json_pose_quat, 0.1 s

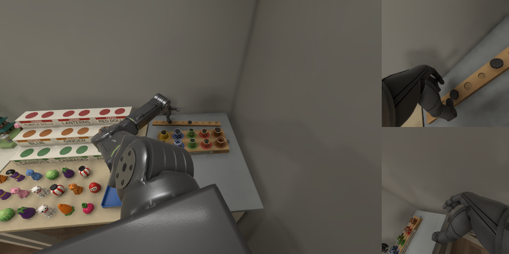R 308 -2 148, -8 99 -14, 97 4 -25, 55, tips 12 6 104, 20 73 106, 6 73 105, -9 34 55, -18 32 50. L 201 754 53, 0 -1 -100, -34 -94 1, 22, tips 14 -15 91, 14 -63 91, 6 -37 62, -8 -34 55, -18 -33 50. Base. Head 69 44. Camera 80 79 627, 26 67 -69, 93 -36 0
{"right": {"position": [0.308, -0.002, 0.148], "rotation": [0.534, -0.579, -0.484, -0.381], "gripper": 0.055, "thumb": [0.012, 0.006, 0.104], "index": [0.020, 0.073, 0.106], "middle": [0.006, 0.073, 0.105], "ring": [-0.009, 0.034, 0.055], "little": [-0.018, 0.032, 0.050]}, "left": {"position": [0.201, 0.754, 0.053], "rotation": [0.005, 0.985, -0.173, 0.002], "gripper": 0.022, "thumb": [0.014, -0.015, 0.091], "index": [0.014, -0.063, 0.091], "middle": [0.006, -0.037, 0.062], "ring": [-0.008, -0.034, 0.055], "little": [-0.018, -0.033, 0.050]}, "base": [0.000, 0.000, 0.000], "head": [1.207, 0.765]}

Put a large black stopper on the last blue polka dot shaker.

{"right": {"position": [0.308, -0.003, 0.148], "thumb": [0.012, 0.005, 0.104], "middle": [0.005, 0.072, 0.105]}, "left": {"position": [0.200, 0.761, 0.029], "rotation": [0.000, 0.985, -0.170, 0.002], "gripper": 0.023, "index": [0.014, -0.064, 0.091], "little": [-0.017, -0.033, 0.050]}}
